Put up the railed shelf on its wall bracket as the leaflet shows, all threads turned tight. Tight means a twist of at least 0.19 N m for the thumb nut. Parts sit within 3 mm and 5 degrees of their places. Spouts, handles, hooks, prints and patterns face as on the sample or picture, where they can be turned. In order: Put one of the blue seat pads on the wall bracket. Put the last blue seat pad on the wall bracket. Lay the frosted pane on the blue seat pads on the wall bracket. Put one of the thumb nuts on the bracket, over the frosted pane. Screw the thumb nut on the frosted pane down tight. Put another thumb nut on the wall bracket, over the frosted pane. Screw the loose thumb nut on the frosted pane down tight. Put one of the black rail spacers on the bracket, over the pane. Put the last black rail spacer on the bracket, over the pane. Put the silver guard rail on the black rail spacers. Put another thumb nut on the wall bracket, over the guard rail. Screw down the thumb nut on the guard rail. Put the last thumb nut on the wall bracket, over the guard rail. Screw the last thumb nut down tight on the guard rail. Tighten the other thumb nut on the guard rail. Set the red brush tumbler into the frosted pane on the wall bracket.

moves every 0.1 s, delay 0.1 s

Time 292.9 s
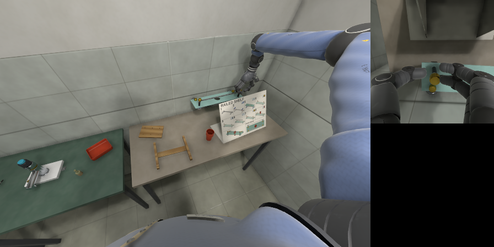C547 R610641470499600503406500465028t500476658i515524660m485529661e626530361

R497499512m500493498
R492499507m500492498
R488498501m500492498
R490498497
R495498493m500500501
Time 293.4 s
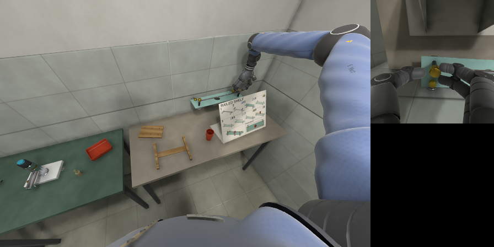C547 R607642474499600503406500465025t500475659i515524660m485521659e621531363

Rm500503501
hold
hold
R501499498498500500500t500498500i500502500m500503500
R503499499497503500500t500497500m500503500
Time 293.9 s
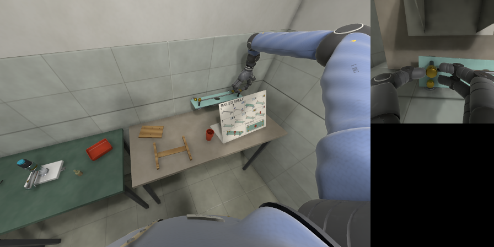C547 R606642472499600503406500465026t500475659i515524660m485523660e622530362

R502498499498517499500t500498500i500502500
R500498498499532499500
R499498498500538500500e495513505
R499498498500539500500e492504505
R499498498500540500500
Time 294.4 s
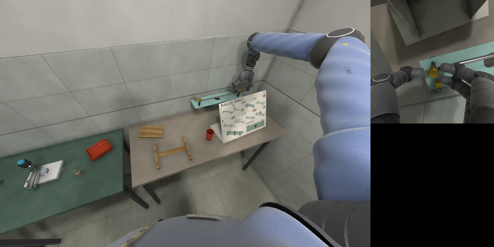C547 R607642472499600500401499512031t500472659i515526660m485526660e620533364

R498498498500537500500e493506505
R499500498500523500500
Re491500505
R499500498
hold
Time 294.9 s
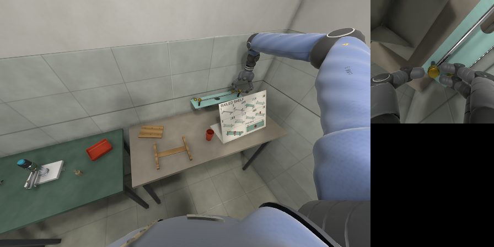C547 R608642472500600500415500553031t500472659i515526660m485526660e620532364

hold
R500499498t500506500i500496500m500496500
R500499498499500499500i500495500m500495500
R499499498t500506500i500495500m500495500
Ri500495500m500495500
Rt500502500i500495500m500495500
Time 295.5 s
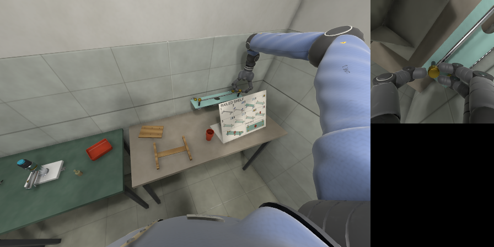C547 R607643472500600499415501553020t500478659i515521660m485521660e619532365

Rt500497500i500499500m500495500
Ri500501500m500495500
R500499498500501500500t500502499i500497499m500498499
R500499498500508500500t500510495i500492496m500494496
R500498498500515500500t500516492i500487494m500489493
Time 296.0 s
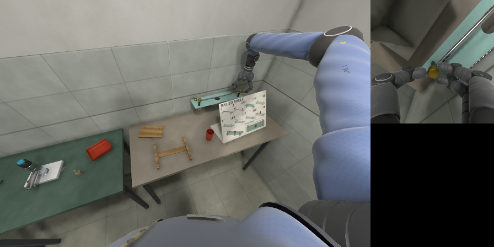C547 R608643472500600499416501554018t500478659i515520660m485517660e619533365

R500498498501518500500t500515491i500486493m500488493
R500498498501519500500t500515492i500485494m500488494
R501497498500519500500m500488494e492505505
R500497498499519499500e489499505
R500498498500519499500i500485493
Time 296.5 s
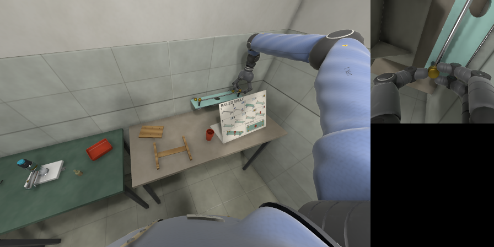C547 R607643472499600500436500577014t500481658i515519660m485516660e620534364

R501498499500519499500
R501498498499520500500
R501498498499520500500
R501498498500520499500e490500506
R502498498500520499500
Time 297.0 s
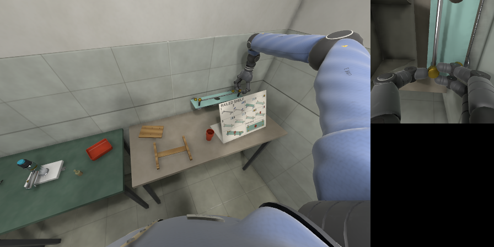C547 R608643472499600500470500595012t500482657i515518660m485515659e621534364

R501496498500520499500
R501496498500520500500
R501497498500520500500e493506505
R501497498500520500500e490500506
R501496498500520500500
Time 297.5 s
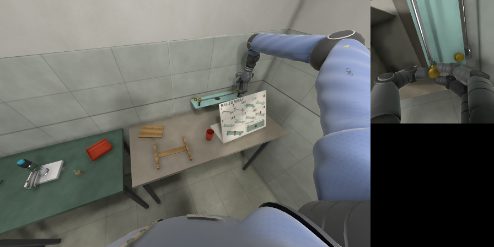C547 R607643471500600500505500600011t500482657i515517660m485514659e621534364

R501496498500520500500e491504506
R502496498500520500500
R503496497500520500500
R503496497500521500500
R503496496500521500500
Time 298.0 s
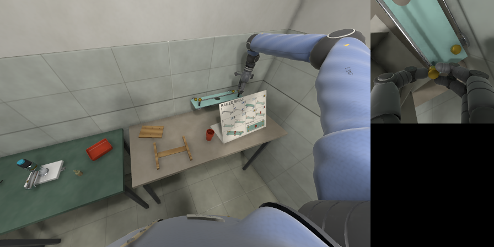C547 R607643471500600500536500593012t500481658i515516659m485515659e621534363

R503496496500521501500
R503496496500519501500
R503496496500513500500
hold
hold
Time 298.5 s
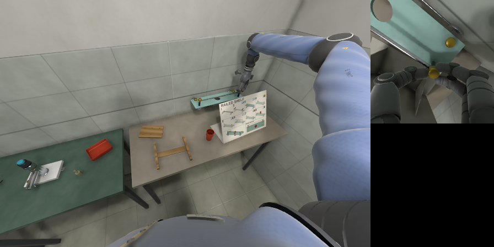C547 R607643471500600499562501578012t500481658i515516660m485516659e621536364

R502497497t500511494i500491495m500491496
R502497498t500504498i500497498m500497499
Rt500499500i500501500m500501500
R502496498t500498500i500502500m500502500
R502492497t500497500i500504500m500503500e495496502
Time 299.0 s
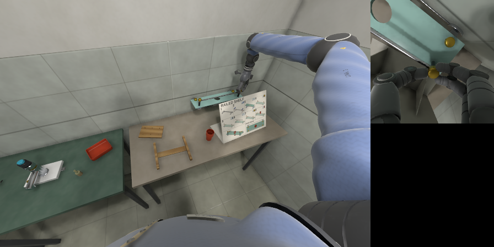C547 R607643472500600499563501578014t500480658i515516660m485517660e620537364

R501487497501500501500t500497500i500504500m500504500e495492502
R499480498501495500500t500493501i500508499m500508500e491489504
R498477498500489499500t500495500e487487505
R497478500499485499500i500505500e484490506
R497481500499483499500i500501500e484493507
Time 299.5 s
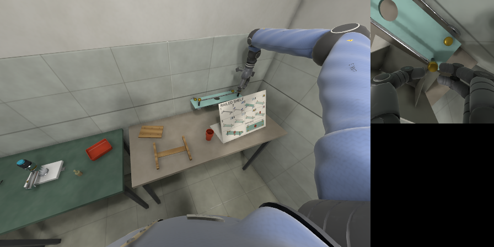C547 R607636472501600500557500582029t500473659i515525660m485524660e620529364

R499483500499482499500m500501500e485493506
R500484499499483498500
R499487499500487499500
R498491498500491499500
R499495498
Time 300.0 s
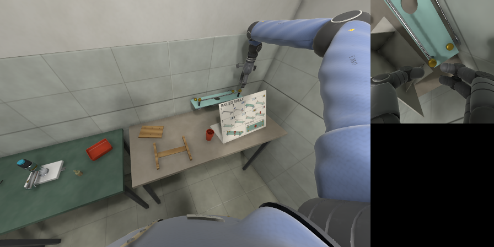C547 R607628472503600499529500596031t500472659i515526660m485526660e616523364

hold
R499498498500500500500
hold
R498498498
R494499497
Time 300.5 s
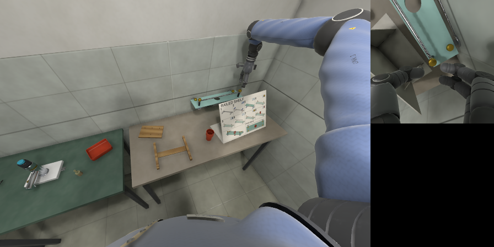C547 R607627472503600499525500597031t500472659i515526660m485526660e616522364

R488500494
R478501490500499500500
R469502488500496500500
R463503486500491500500
R461503485500485501500e495498503
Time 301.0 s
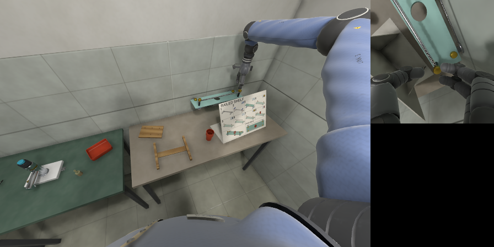C547 R598628469503600499523500597031t500472659i515526660m485526660e618522363

R461503485499482501500e492496503
R463502485499482501500
R463502486499481501500
R463502486500481501500
R462502486500481501500
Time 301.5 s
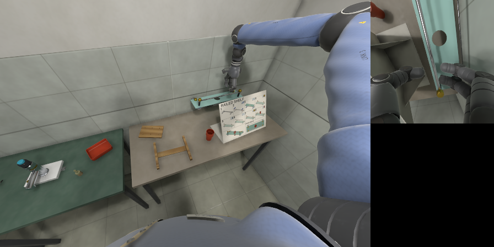C547 R578631462503600499490501600031t500472659i515526660m485526660e617519363

R463502485499481501500e489498505
R462501485499481501500e486496506
R462501486500482501500e487498506
R462501486500482502500e487499506
R463501486499481502500
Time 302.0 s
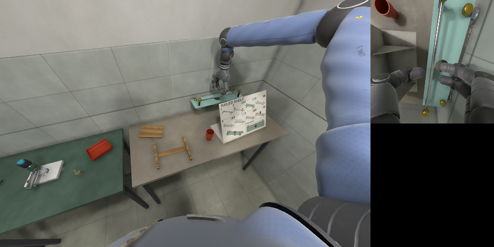C547 R558633454502600500456501590031t500472659i515526660m485526660e612516364

R464500486499481501500
R462500486500481501500
R461500486500481501500
R463500485500482501500e482497507
R466499486500484501500e482495506
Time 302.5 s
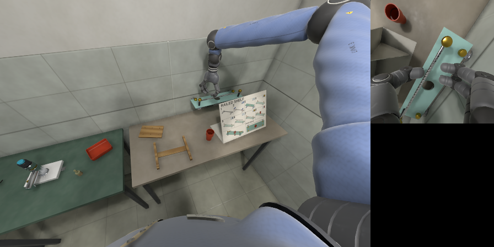C547 R536634446501600499424501565031t500472659i515526660m485526660e603513367

R469498488500488501500
R477498491500493500500
R485498494500497500500
R493498497
R498498498
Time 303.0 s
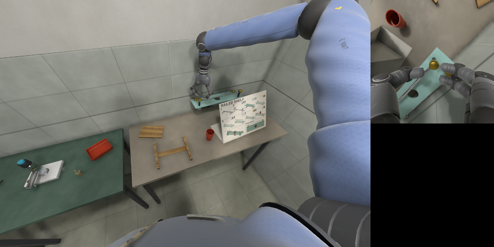C547 R524634442501600499415501552031t500472659i515526660m485526660e598512369

hold
hold
R499502499
R499507499
R500513498
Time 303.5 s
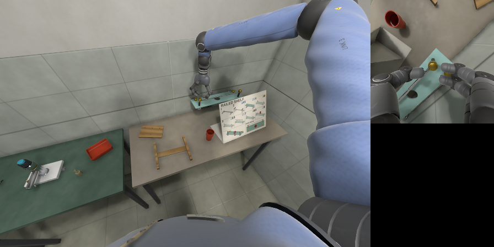C547 R523635442500600499415501553031t500472659i515526660m485526660e598513369

R500517498501500500500
R500515498
R500509499
hold
hold
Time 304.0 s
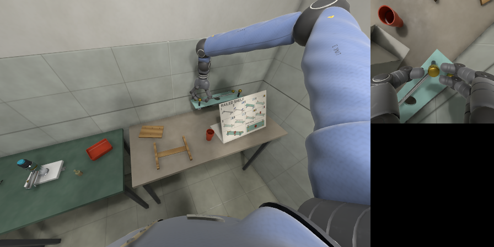C547 R524642441500600500415500553031t500472659i515526660m485526660e599517370

hold
R499499499t500506500i500495500m500495500
hold
Ri500495500m500495500
Rt500503500i500495500m500495500
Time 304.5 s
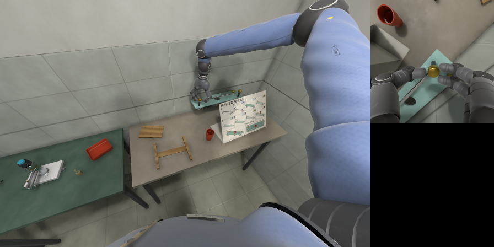C547 R524643442500600500415500553022t500477659i515522660m485521660e599517370

Rt500502500i500495500m500495500
Rt500503500i500501500m500495500
Rt500499500i500501500m500495500
R499499498500501500500m500495500
R499499498500508500500t500502498i500495498m500498499
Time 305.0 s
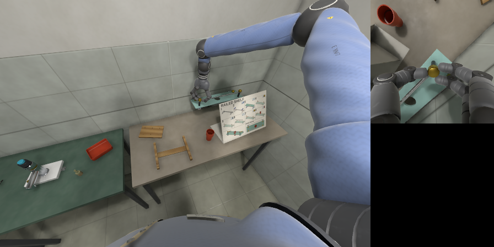C547 R524643441500600500415500553018t500478659i515521661m485516660e599517370

R500499498500515500500t500509495i500491496m500494496e499506502
R500498498500518500500t500515492i500487494m500490494
R500497499500519500500t500515492i500486493m500488493
R500497499500519500500
R501497499500519500500
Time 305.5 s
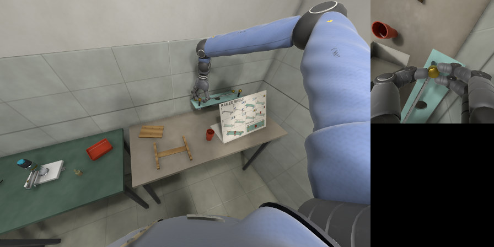C547 R524643441500600499434500575014t500481657i515519660m485515660e600519370

R501497499500520500500e499506502
R501498499500520499500m500486492
R502498499500520499500
R502497500500521500500
R503497500500521500500
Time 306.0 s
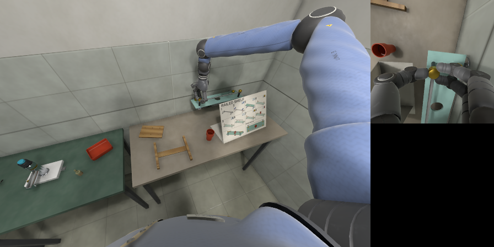C547 R524643441500600500463500593013t500482657i515517660m485517660e602522371

R504497500500521499500
R505497500500521499500e500505501
R505497499500520500500e500504501
R505497499500513500500e500504501
Re500504501
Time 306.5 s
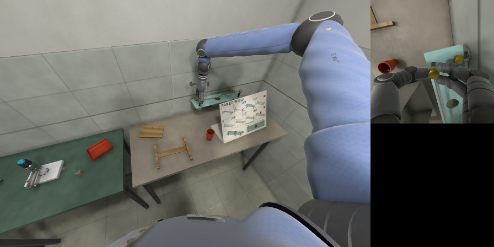C547 R523643440500600500497500600013t500481657i515516660m485519660e603525371

R506498499
hold
Rt500510494i500492495m500488494
R505498499t500503498i500497498m500496498
R503498499t500499500i500501500m500501500
Rt500498500i500502500m500502500
R503497499t500497500i500504500m500503500
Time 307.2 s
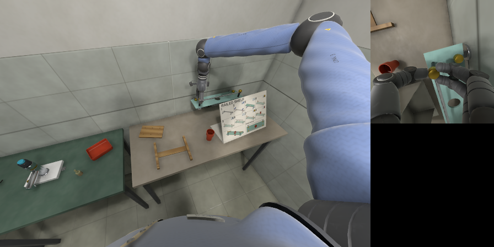C547 R523643440500600500498500600016t500480657i515516660m485520661e603525371

R503493499t500496500i500505500m500504500
R503488499500500500500t500488501i500515500m500511500
R501481499500495499500t500485502i500520500m500513501
R497477499500489499500i500516501e490480499
R496478499501485499500t500494502i500507501e487472498
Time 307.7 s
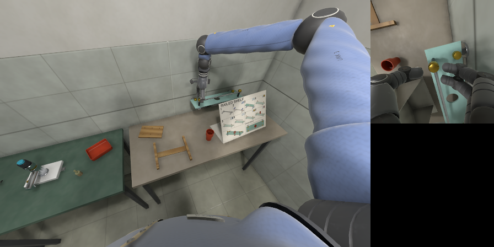C547 R523637440500600500493500600043t500467659i515533661m485532661e602522370

R497481500501483498500t500498501i500500501e488477498
R498483500500482498500i500498500e490485499
R499484500500483499500e493489499
R499487499500487499500i500499500e495492499
R499491499500491499500e495495500
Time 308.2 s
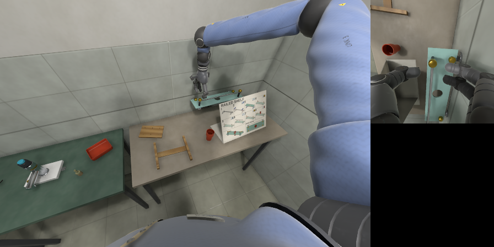C547 R523628441503600501462500593050t500463660i515536661m485535662e598510368

hold
hold
hold
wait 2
Rt500493506i500507506m500507506
Rt500478515i500524515m500524515
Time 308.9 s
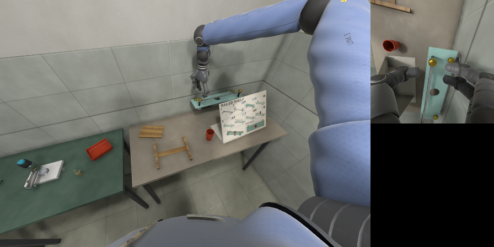C547 R523627441503600501457500590052t500462661i515537663m485536663e597508368

Rt500463518i500536517m500537517
Rt500457511i500541511m500542511
hold
Rt500481498m500513500
Rt500491498i500509499m500508499
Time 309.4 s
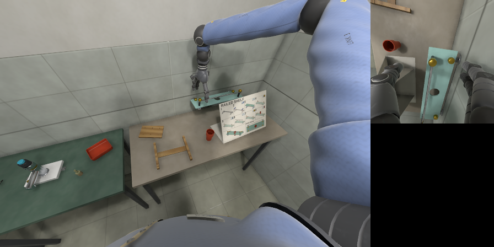C547 R523627441503600501457500590147t500415678i515584679m485584679e597508368

Ri500506499m500506499
hold
R499498498t500505500i500496500m500496500
R501498494t500512500i500488500m500488500
R503498487t500512500
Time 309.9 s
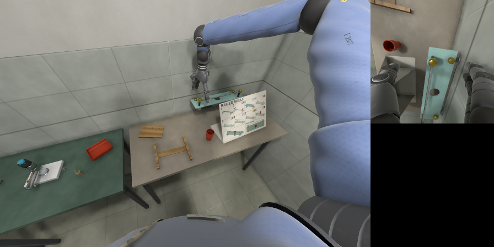C547 R523627441503600501457501590152t500411677i515587679m485587679e597508368

R506498477t500510499i500490499m500490499
R510499468t500507499i500490499m500490499
R514502458500499501500t500506500i500489500m500489500e532502487
R516505451500498501500t500506500i500488500m500489500e535502484
R515512450499497501500t500507500i500488500m500488500e534506485
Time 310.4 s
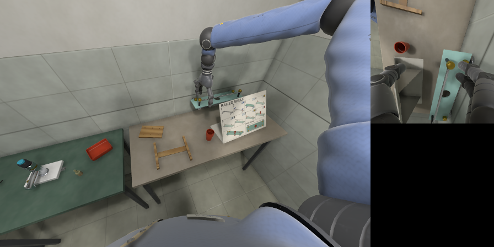C547 R529628425503600502456499590121t500426677i515569678m485569678e609507363

R514520452t500507500i500488500m500488500e531513488
R514526454498498501500t500508500i500488500m500488500e528518490
R513530456498497501500t500508500i500488500m500488500e526520491
R512534460499497501500t500509500i500490500m500489500e524522492
R510536464t500509500i500495500m500495500e518523495
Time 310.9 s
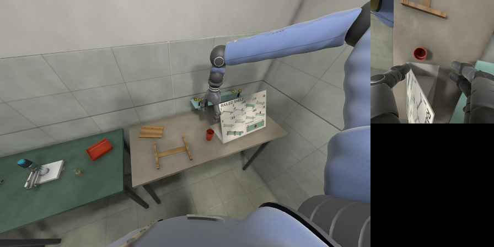C547 R537642400501600501452500588092t500437677i515551678m485552678e626513356

R508535472499498501500t500509500i500497500m500496500e514523497
R505530481t500509500i500498500e510521499
R502521489t500499500e504516501
R500513494t500505500i500493500m500494500e502510501
R500505498t500503500i500499500m500499500
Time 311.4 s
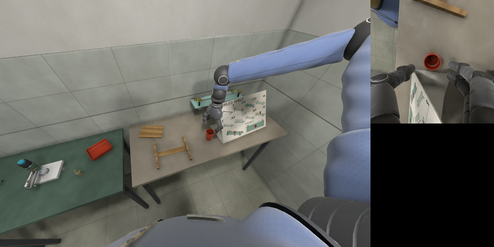C547 R541658390500600500450500587078t500447677i515547678m485547678e632523355

R500501498t500507500i500497500m500496500
Rt500503500i500503500m500502500
hold
R499499499m500503500
R499503499
R499508499
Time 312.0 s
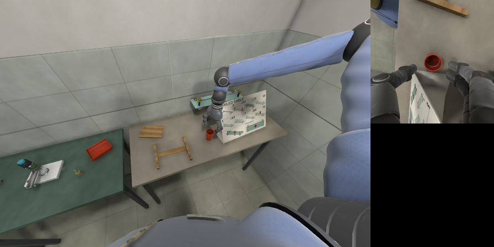C547 R541659389500600500450500587071t500452677i515546678m485546678e632525356

R498516499
R498522499e499523505
R499524499e504531503
R500521499e505526501
R500515499
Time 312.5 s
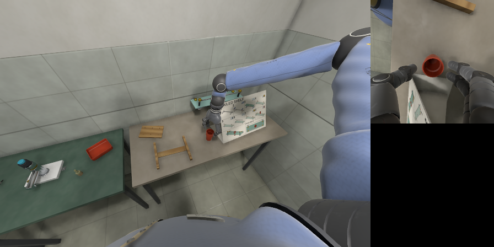C547 R541670389500600500450500587072t500452677i515546678m485546678e632536358

R499508499
R498503499
hold
hold
hold
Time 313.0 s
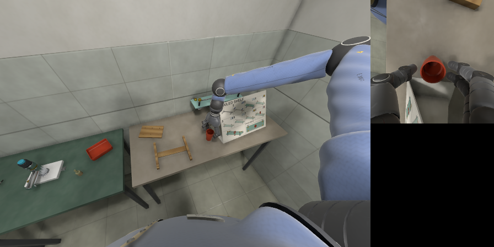C547 R541674389500600500450500586072t500452677i515546678m485546678e632537358

hold
Rt500504500i500496500m500496500
Rt500505500i500495500m500495500
Rt500505500i500495500m500495500
Rt500505500i500495500m500495500
Rt500505500i500495500m500495500
Rt500505500i500495500m500495500
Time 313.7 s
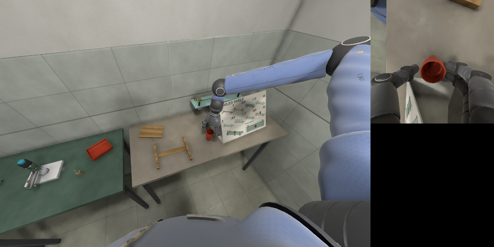C547 R541674389500600500450500587062t500457677i515542678m485541678e632537358

Rt500505500i500495500m500495500
Rt500505500i500495500m500495500
Rt500501500i500495500m500495500
Ri500499500m500500499
Rt500504499i500498499m500497499
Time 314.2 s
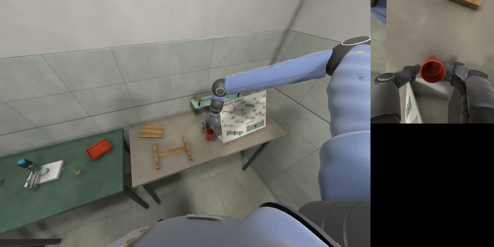C547 R541674389500600500450500586051t500461677i515535678m485536679e632537358

Rt500508498i500497499m500496499
Rt500510498i500494499m500493499
Ri500494499
hold
hold
R499494499
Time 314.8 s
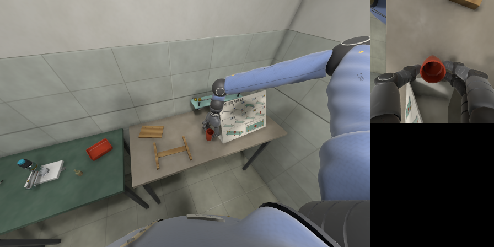C547 R541674389500600500450500586049t500464677i515535678m485536678e632537358

R499487500
R499477501500499500500
R498468501500498500500
R497459504500494499500e500477496
R496453508500489499500e498472496
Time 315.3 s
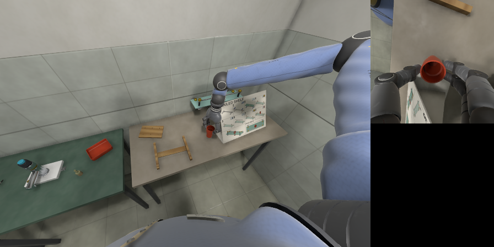C547 R540663390500600500448500585049t500464677i515535678m485536678e633533357

R495451512499485500500e499473495
R495453515499483500500e497475496
R495454518500482499500e493474498
R494455521500482499500e491475499
R494457524500482500500e489477500
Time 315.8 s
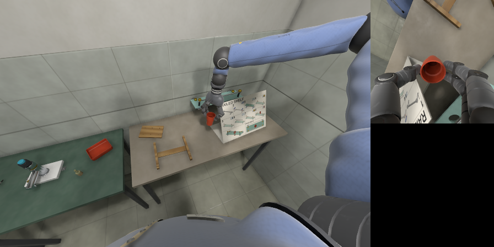C547 R538638399500600500424500565049t500464677i515535678m485536678e631517355

R495459527500482500500e487478501
R496462530500482500500e485480502
R497464534500482500500e482480503
R500469537500483499500e477471502
R504472539501482499500e475471502
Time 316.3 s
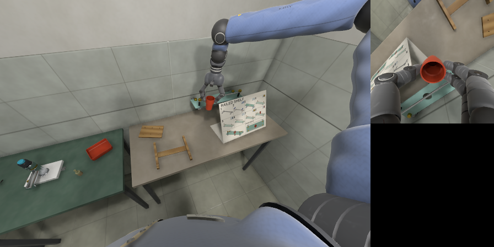C547 R536616418500600499406500533049t500464677i515535678m485536678e620500355

R508476541501482500500e479482504
R513482541501482500500e482492506
R519489542501482500500e483497508
R522494541501482500500e485503509
R525500540501482500500e487510511
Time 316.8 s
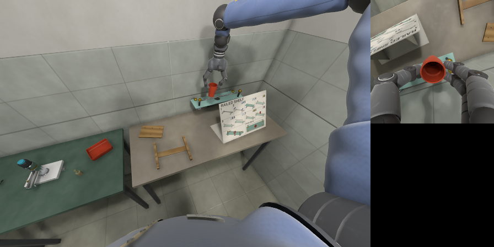C547 R545608442499600499400499499049t500464677i515535678m485536678e611495357

R527505537501482499500
R528509535502483499500
R526511533502484500500
R521514527501488500500
R517515521501492499500
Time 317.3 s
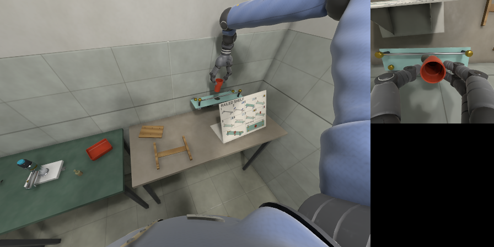C547 R558613460499600499404499470049t500464677i515535678m485536678e605498361

R510513513501496499500
R504509505
R500503500
hold
hold
